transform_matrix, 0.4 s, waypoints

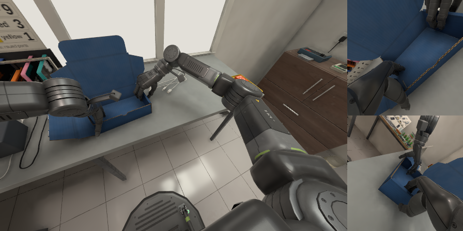R 606 -106 45, 10 23 -97, -21 96 21, 25, tips 15 27 125, 24 66 126, 6 66 125, -10 41 68, -21 39 60. L 525 92 26, -17 4 -98, -99 -1 17, 95, tips -2 3 121, 21 -103 125, 3 -110 124, -10 -99 123, -28 -103 103. Base. Head -24 40. Camera 186 -35 445, 53 -31 -79, -40 -91 9
right matrix: -0.974 -0.207 0.096 0.606 -0.180 0.956 0.231 -0.106 -0.140 0.208 -0.968 0.045; gripper: 0.025; thumb: 0.015 0.027 0.125; index: 0.024 0.066 0.126; middle: 0.006 0.066 0.125; ring: -0.010 0.041 0.068; little: -0.021 0.039 0.060
left matrix: 0.005 -0.986 -0.168 0.525 -0.999 -0.012 0.042 0.092 -0.043 0.168 -0.985 0.026; gripper: 0.095; thumb: -0.002 0.003 0.121; index: 0.021 -0.103 0.125; middle: 0.003 -0.110 0.124; ring: -0.010 -0.099 0.123; little: -0.028 -0.103 0.103
base: 0.000 0.000 0.000
head: -0.420 0.699

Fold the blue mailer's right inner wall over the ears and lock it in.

right matrix: -0.976 -0.194 0.099 0.603 -0.167 0.959 0.230 -0.105 -0.139 0.208 -0.968 0.044; gripper: 0.012; thumb: 0.015 0.033 0.125; index: 0.024 0.058 0.126; middle: 0.006 0.060 0.125; ring: -0.010 0.040 0.067; little: -0.021 0.039 0.059
left matrix: 0.002 -0.983 -0.186 0.524 -0.999 -0.011 0.046 0.092 -0.047 0.186 -0.981 0.023; gripper: 0.092; thumb: -0.003 0.003 0.121; index: 0.021 -0.105 0.124; middle: 0.001 -0.105 0.126; ring: -0.008 -0.100 0.123; little: -0.029 -0.104 0.103
